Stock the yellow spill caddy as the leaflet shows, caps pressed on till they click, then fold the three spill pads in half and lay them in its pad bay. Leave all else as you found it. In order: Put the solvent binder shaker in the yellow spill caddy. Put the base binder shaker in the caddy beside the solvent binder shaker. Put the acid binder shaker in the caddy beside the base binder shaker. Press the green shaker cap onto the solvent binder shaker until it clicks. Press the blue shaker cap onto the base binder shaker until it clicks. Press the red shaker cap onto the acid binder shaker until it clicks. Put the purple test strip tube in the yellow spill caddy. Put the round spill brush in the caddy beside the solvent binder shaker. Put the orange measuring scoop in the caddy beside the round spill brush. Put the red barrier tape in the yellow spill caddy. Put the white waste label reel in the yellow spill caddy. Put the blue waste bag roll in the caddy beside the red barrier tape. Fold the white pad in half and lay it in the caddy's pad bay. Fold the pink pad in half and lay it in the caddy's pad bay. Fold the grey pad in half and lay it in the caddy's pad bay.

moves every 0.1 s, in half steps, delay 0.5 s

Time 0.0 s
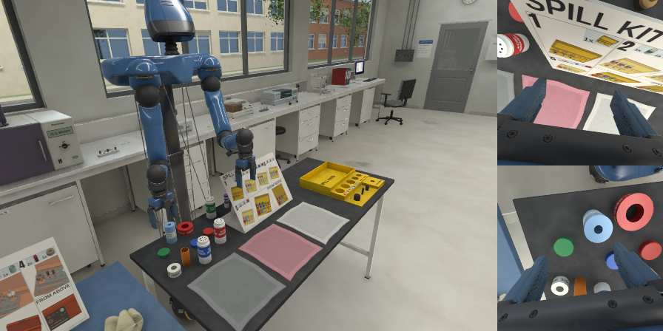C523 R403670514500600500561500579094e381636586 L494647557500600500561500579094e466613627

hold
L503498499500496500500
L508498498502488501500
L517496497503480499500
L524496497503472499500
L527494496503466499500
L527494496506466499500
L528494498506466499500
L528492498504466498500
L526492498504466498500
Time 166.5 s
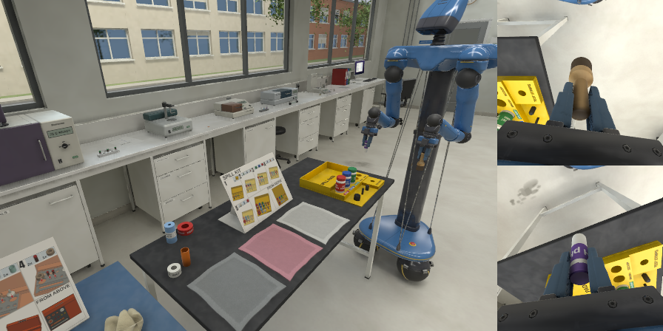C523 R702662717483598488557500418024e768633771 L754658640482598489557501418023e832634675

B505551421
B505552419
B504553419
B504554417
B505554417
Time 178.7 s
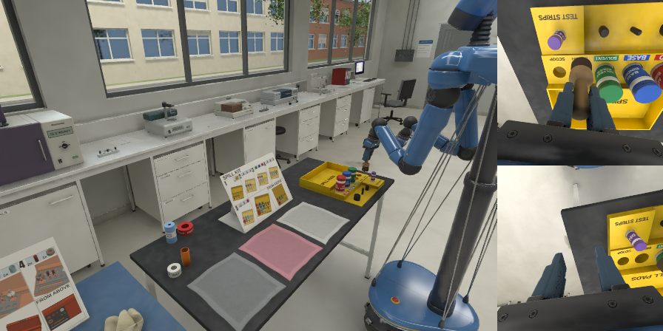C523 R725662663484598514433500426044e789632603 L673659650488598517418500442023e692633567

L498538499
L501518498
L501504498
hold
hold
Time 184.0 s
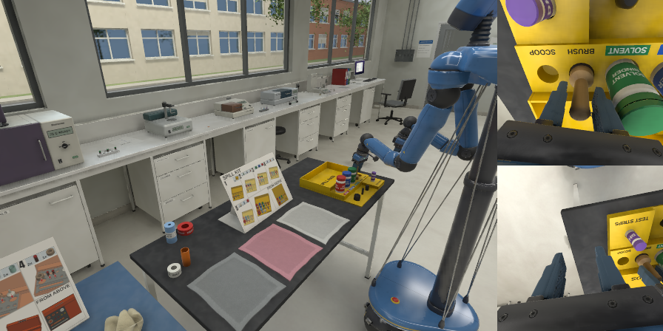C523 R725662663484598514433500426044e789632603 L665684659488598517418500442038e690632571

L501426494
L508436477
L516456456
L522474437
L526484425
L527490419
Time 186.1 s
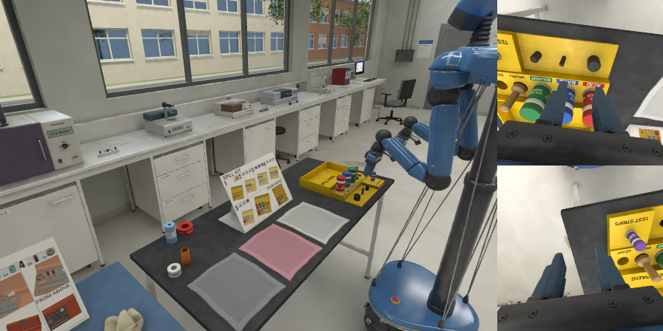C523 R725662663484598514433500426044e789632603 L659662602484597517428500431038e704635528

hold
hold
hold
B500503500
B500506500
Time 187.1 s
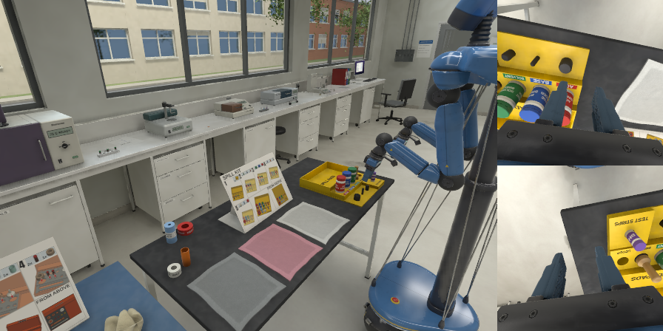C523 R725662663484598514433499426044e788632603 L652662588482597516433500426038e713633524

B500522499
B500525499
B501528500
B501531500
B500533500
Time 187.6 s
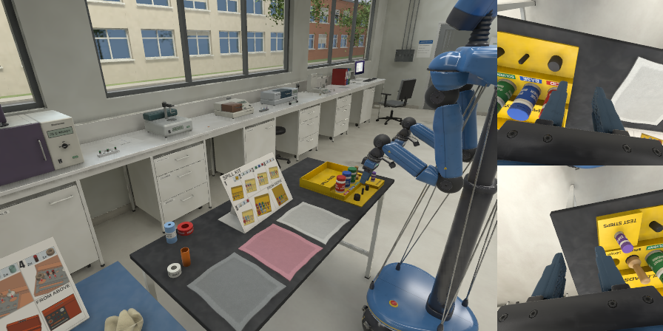C523 R720662657484598514433500426044e784632598 L646662582482597516433500426038e708633519

B500535500
L499500497 B500537500
B500540499
B500543499
B501544500
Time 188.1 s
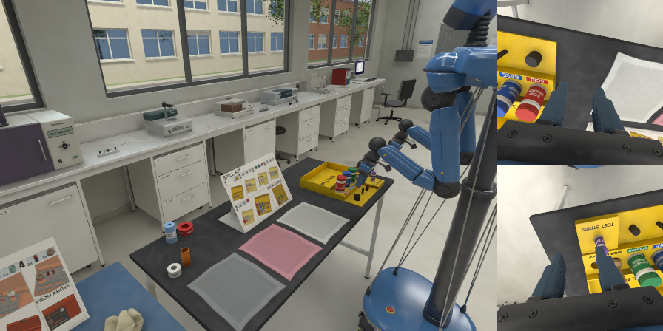C523 R709662646484598514433499426044e774632587 L636662571482597516433500426038e698633508

B501546500
B500548499
B500550499
B500552500
B500553500
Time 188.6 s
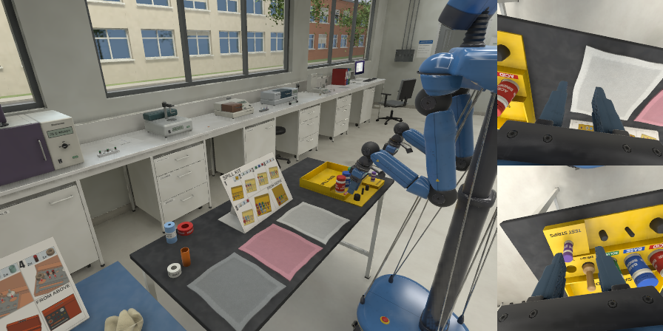C523 R695662630484598514433499426044e759632571 L621662555482597517432500426038e684633492

B500554499
B501555499
B501557500
B501558500
B500559499
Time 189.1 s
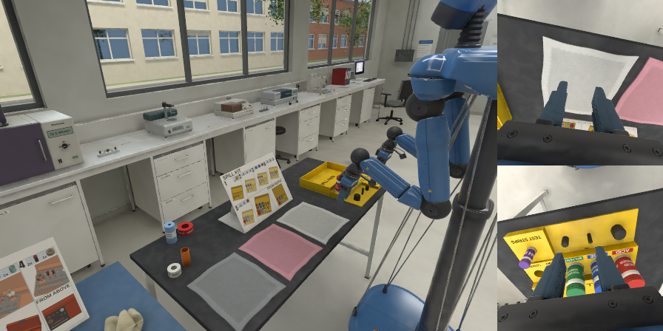C523 R676662610484598514433500426044e741632551 L602662535482597517432500426038e665633473

B500559499
B500560500
B501560500
B501560499
B500561499
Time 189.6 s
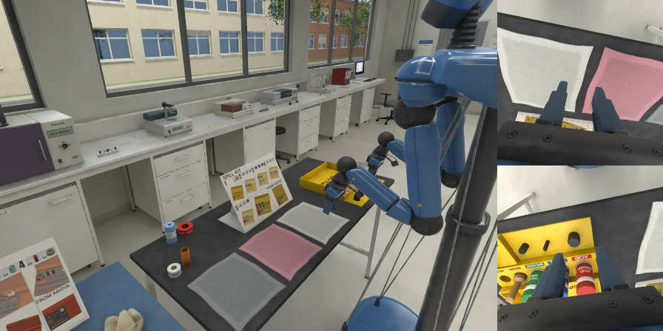C523 R654662587484598514432500426044e719632529 L580662513482597517432500427038e644633450

B500561499
B500561500
B501560500
B500560499
B500560499
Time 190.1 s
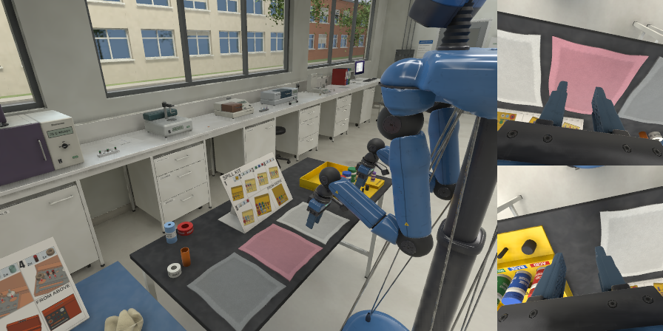C523 R631662563484598514432500426044e696632505 L557662488482597517432500427038e621633426

B500559500
B501558500
B501557499
B501556499
B500555499
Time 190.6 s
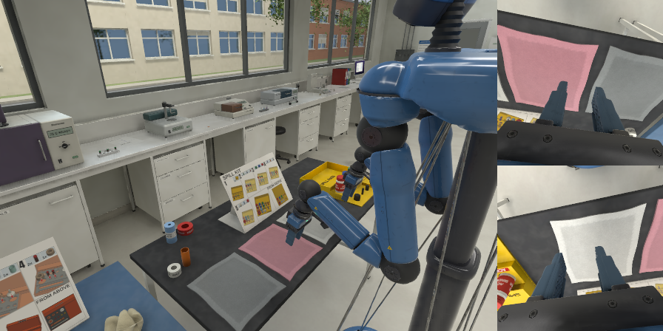C523 R608662538484598514432500427044e673632480 L534662464483597517432500427038e597633402

B500553500
B500552500
B501551500
B501549499
B500547499
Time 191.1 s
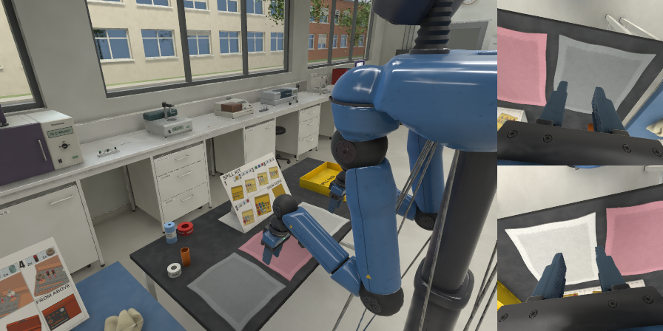C523 R586662515484598514432500427044e651632456 L512662441483597517432500427038e575633378

B500545499
B500543500
B500541500
B500539500
B501537500
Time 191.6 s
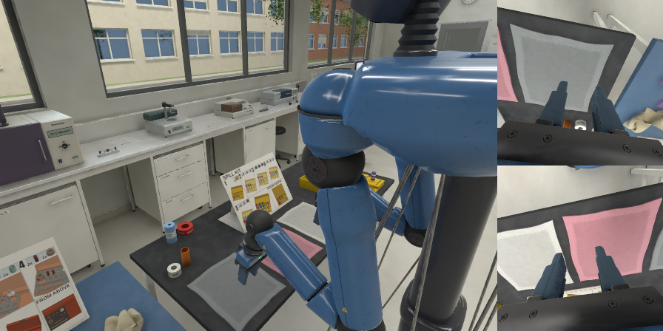C523 R567662494484598514432500427044e631632436 L492662421483597517432500427038e555633358

B501535500
B500532499
B500529499
B500527500
B500524500
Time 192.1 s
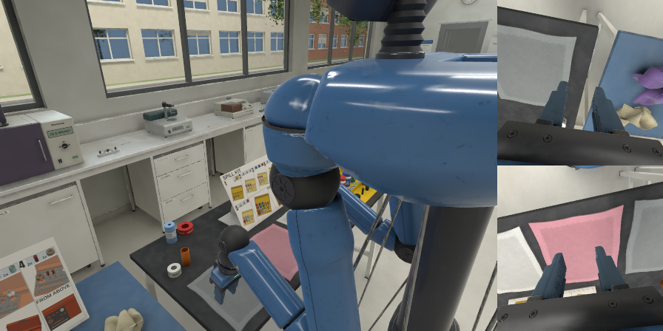C523 R551662478484598514432500427044e615632418 L476662404483597517431500427038e538633340

B500521500
B500518500
B500516500
B500513500
B500510500
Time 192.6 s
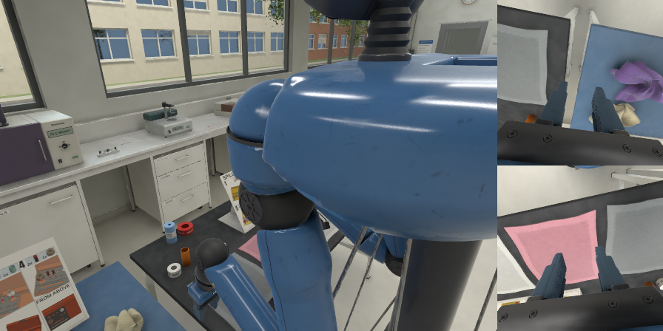C523 R539662466484598514432500427044e603632406 L465662392483597517431500427038e526633328

B500507500
B500505500
hold
hold
hold
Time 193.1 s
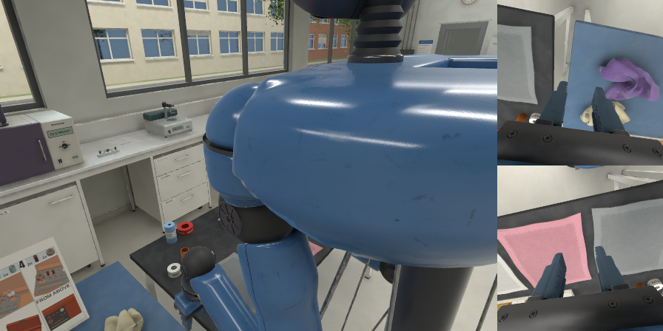C523 R533662459484598514432500427044e596632399 L458662386483597517431500427038e520633321

B501500502
B503501506
B504501509
B504501507
hold
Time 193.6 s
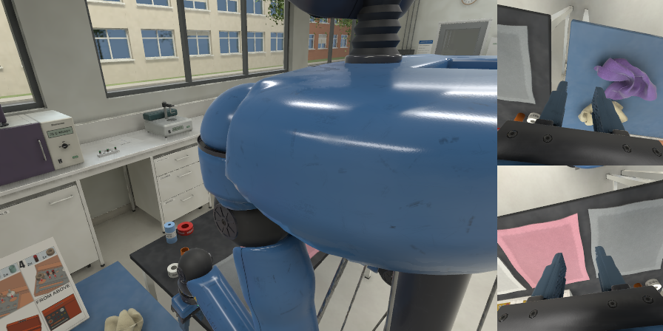C523 R532662458484598514432500427044e594632397 L457662385483597517431500427038e518633319

hold
hold
hold
hold
hold
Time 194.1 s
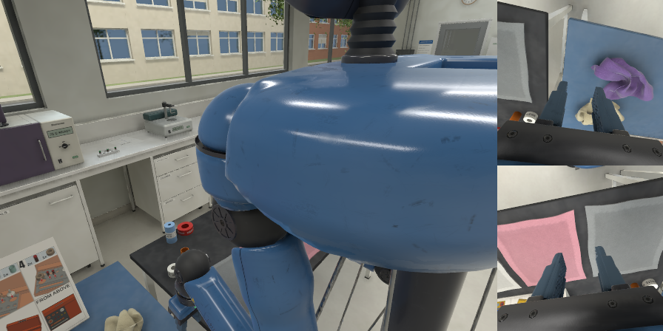C523 R529662459484598514433500426044e593632399 L455662383482597517433500426038e518633319

hold
hold
hold
hold
hold
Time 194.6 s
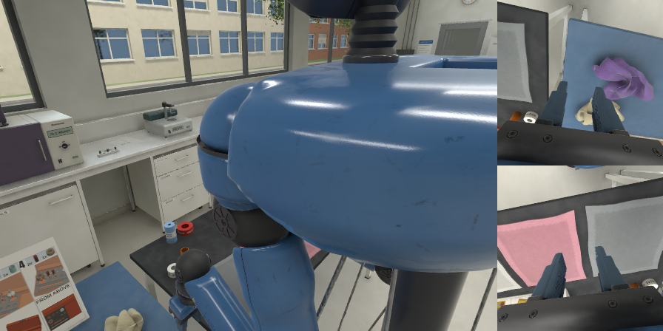C523 R529662459484598514433500426044e592632399 L456662383482597517433500426038e518633319

hold
hold
hold
hold
hold
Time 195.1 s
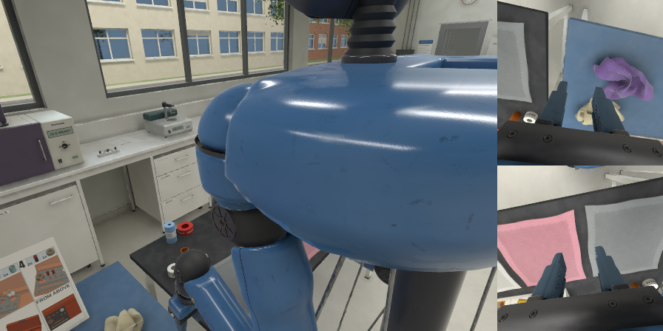C523 R529662459484598514433500426044e592632399 L456662383482597517433500426038e518633319

hold
hold
hold
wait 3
B500500503
B500500515
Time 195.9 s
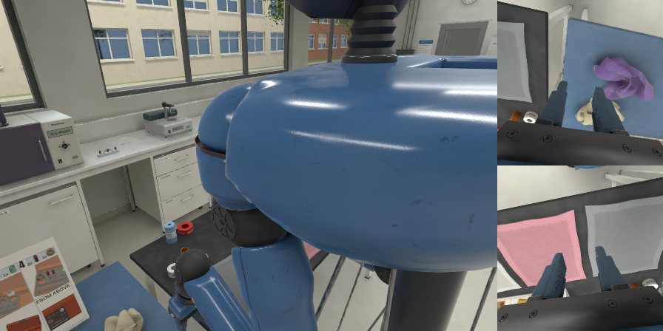C523 R529662459484598514433500426044e592632399 L456662383482597517433500426038e518633319

B500500533
B500500548
B500500556
B500500557
B500500549
B500500535
B500500517
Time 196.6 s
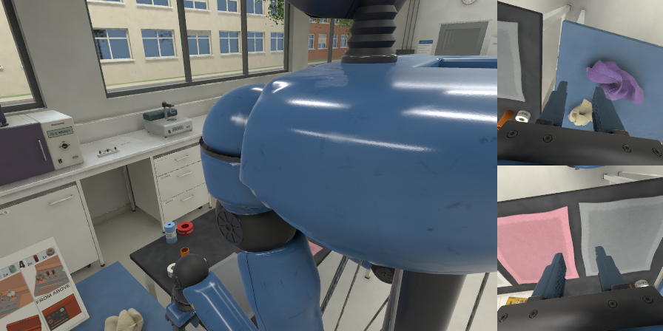C523 R523662457483598513438499421044e591632401 L455662377481597515438500421038e520633318

hold
hold
hold
hold
hold
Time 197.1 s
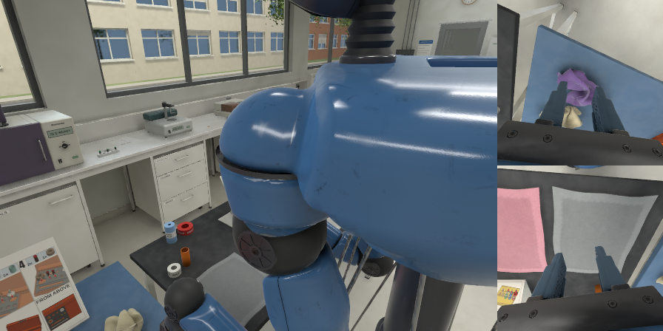C523 R506662450481598510453500412044e583632408 L454662359479597512453501412038e529633313

R485504510501500501540 L489504514500504500516
R464510523 L477508533501508501500
R443516539502498504500 L462512552501512501500
R429520548502498507500 L451514566501514501500
R423518554502498507500 L448514572503514503500
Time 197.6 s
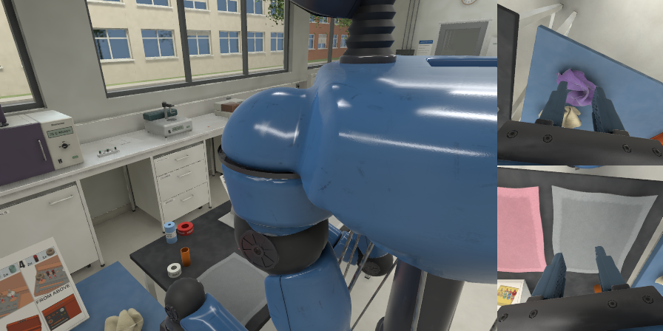C523 R507662450481598510453500412044e583632408 L454662360479597512453500412038e529633313

R423514554502498507500 L452512573503516503500
R426510554503498506500 L455508573503516503500
R428506555503498506500 L459502574503516503500
R428502558502498507500 L461498576503516503500
R428500558502498507500 L461498579503516503500
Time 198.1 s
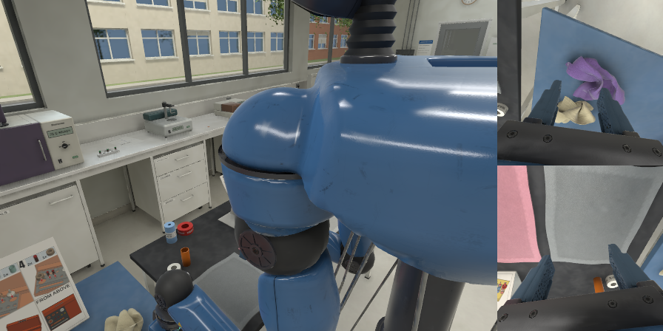C523 R493666459477597511454499411084e573635413 L445665372479597515445501417054e519635318

R428496561504498507500 L465494580503516500500
R429492562504498507500 L468490580503514500500
R432486562503498508500 L469486581503514503500
R435482562503500508500 L472484581503516503500
R436478564504500507500 L478480581503516503500
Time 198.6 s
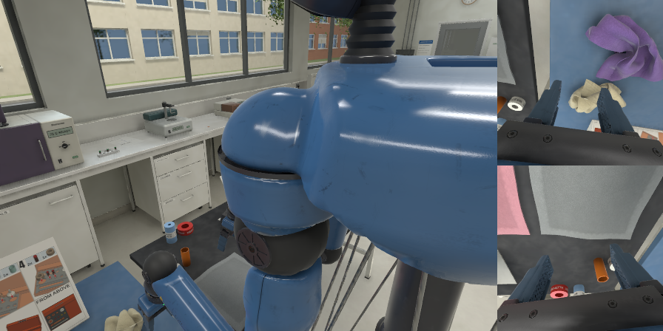C523 R472668475472595512456498410084e554636425 L432666393479596520433501426054e503636330

R438474565503498506500 L481478581503514503500
R441472565503498506500 L483476581504514501500
R442468566504500507500 L486472581504516501500
R445464566504500507500 L491468582503516503500
R448460566504500507500 L492466581503514503500
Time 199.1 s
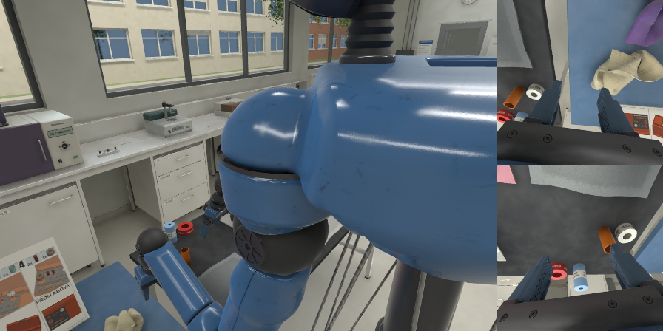C523 R453665493465593514457498410084e537632437 L424663416481595525422501437054e489632345

R451456566504500507500 L496464579504514501500
R453452566504500507500 L500462578504514501500
R458448565504500507500 L503458578503514503500
R460444565504500507500 L506456575503514503500
R465442566504500507500 L509454575503514503500
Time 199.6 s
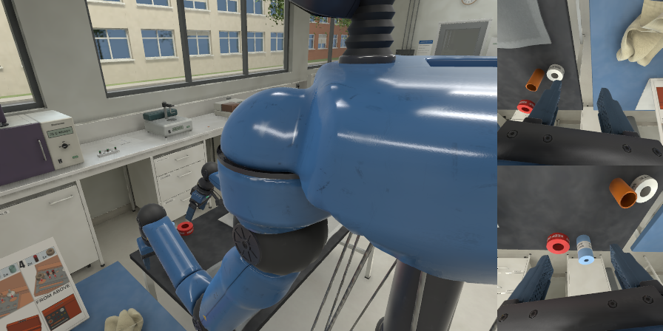C523 R437656511460590516459498409084e522623451 L420656439484594530414501449054e479625361

R470442563506500506500 L513452573504514501500
R477452550504502504500 L517450572504514501500
R484466534503502503500 L520450569503514503500
R491480519503500503500 L523448566503514503500
L523448563503514500500
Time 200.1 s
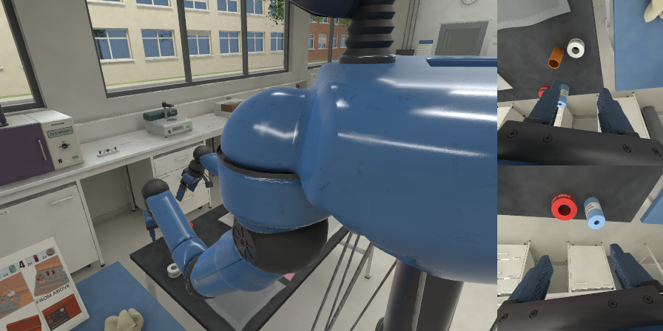C523 R424643530455587520459499409084e510609465 L420645460486593534408501461054e473613376

L520458552503512500500
L515470536501508501500
L507484518
hold
hold
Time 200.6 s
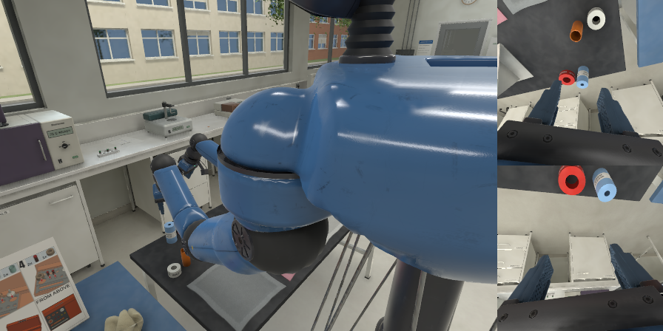C523 R419633540452585522459500409084e505597473 L425631480490592538404500474054e471599389

hold
hold
hold
R503498500
hold
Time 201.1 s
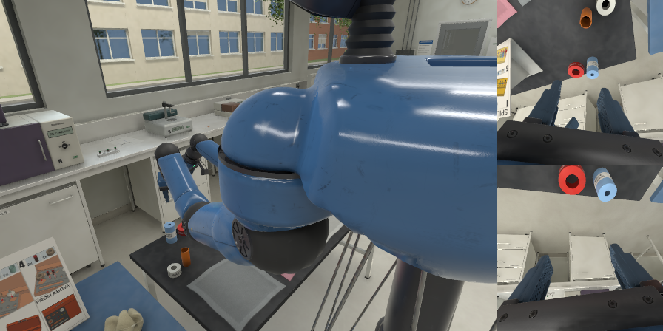C523 R419633540452585522458501409084e505597473 L428626487491592539402500479054e470591396

hold
R500500500
hold
hold
R500504500 L501504499
R500512500e500514500 L501514499e501518499
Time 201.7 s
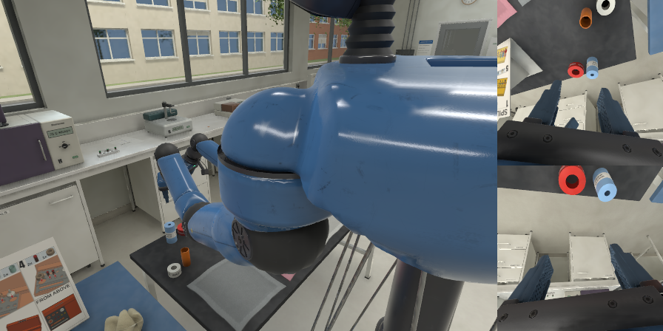C523 R419633540452585522458501409084e505597473 L428626487491592539402500479054e470591395

R501524499e500528500 L500524500e500530500
R500534500e500538500 L500534500e500538500
R500542500e500540500 L499540501e500542500
R500550500e500544500 L500550500e500546497
R500552500e501544499 L500554500e500546497
R501546499e500542500 L501548499e501544499
R501540499e500540500 L501540499e501542499
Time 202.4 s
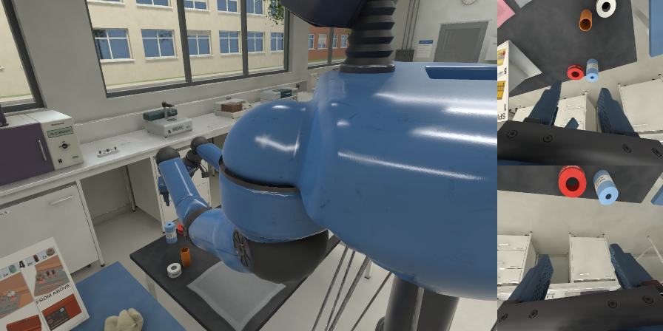C523 R420637540452585522458501409084e505600473 L428630487491591539402500479054e470594395

R501536499e500538500 L500534500e500540500
R500538500e500538500 L500536500e500540500
R500536500e499538501 L500536500e500540500
R500538500e500540500 L500540500e500542500
R500540500e500542500 L500540500e500542500
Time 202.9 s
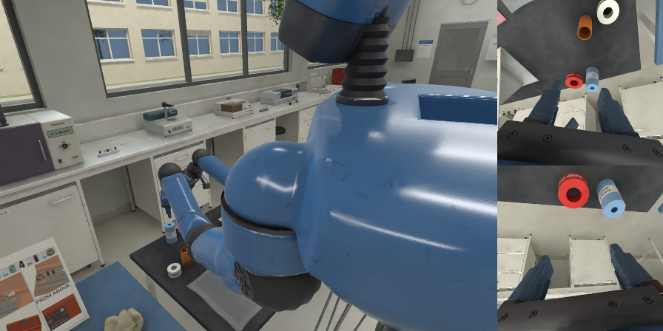C523 R419651540452585522458501409084e505612473 L428644487491592539402500479054e470606395

R501542499e500542500 L500542500e500544500
R501540499e500542500 L500540500e500542500
R500540500e500540500 L501540499e500542500
R500540500e500540500 L501540499e501542499
R500538500e500540500 L500538500e500542500
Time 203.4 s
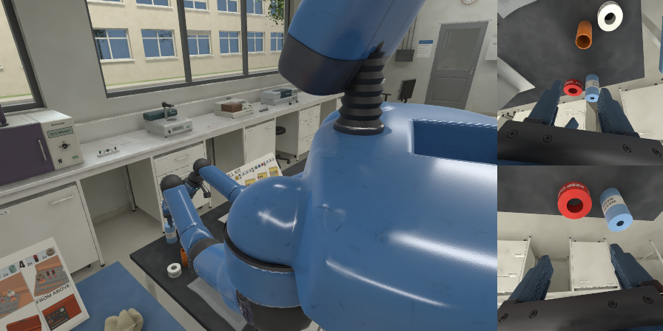C523 R419662540452585522458501409084e505623473 L428655487491592539402500479054e470618395

R501540499e500542500 L500540500e500542500
R501540499e500540500 L500540500e500542500
R500540500e500540500 L500542500e501542499
R500538500e500540500 L500540500e500542500
R500534500e500540500 L501534499e500542500
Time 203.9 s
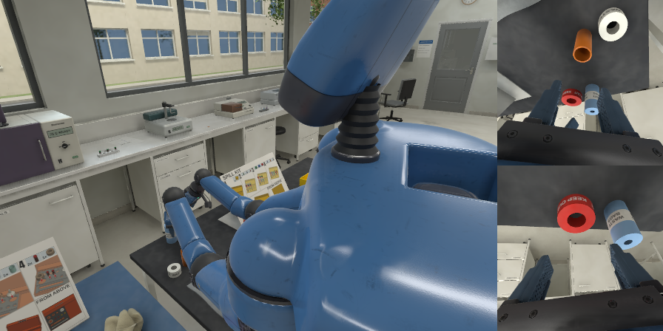C523 R419674540452585522458501409084e505635473 L428666487491592539402500479054e470629395

R500526500e499536501 L501524499e499536501
R501514499e499522501 L500514500e499522501
R501504499
hold
hold
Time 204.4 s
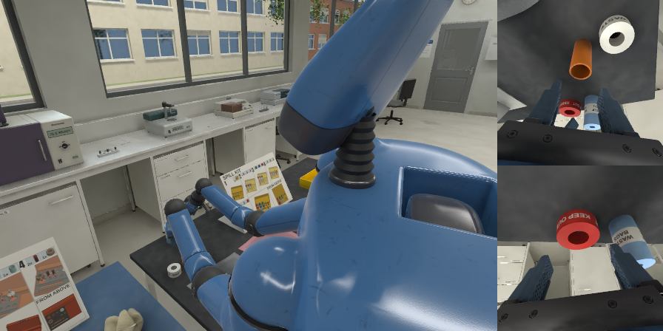C523 R419685540452585522458501409084e505647473 L428678487491592539402500479054e470641395

L501502499
hold
R500502500 L500502500
R499506501 L500506500
R496510502 L503514500
